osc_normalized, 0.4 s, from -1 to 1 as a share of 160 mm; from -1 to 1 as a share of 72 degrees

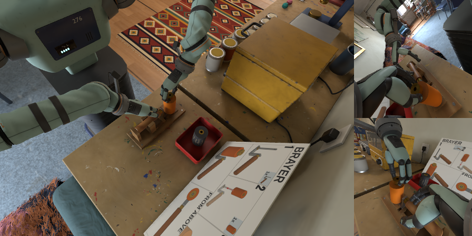R 436 43 101, -27 46 -84, 92 38 -9, 39, tips 13 13 105, 18 65 105, 4 66 105. L 459 131 120, 0 1 -100, -6 100 1, 20, tips 12 -24 104, 18 -58 105, 3 -56 105. Base. Camera 735 -134 644, -32 36 -88, 70 71 4

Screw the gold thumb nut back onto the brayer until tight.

[0.002, -0.002, -0.001, 0.000, 0.000, 0.000, 0.03, 0.000, 0.000, 0.000, 0.000, 0.000, 0.000, 0.000, 0.000, 0.000, 0.005, -0.007, 0.006, -0.007, 0.001, -0.465, 0.85, 0.002, 0.060, 0.015, -0.004, -0.043, 0.013, -0.008, -0.019, 0.007, 0.000, 0.000, 0.000]
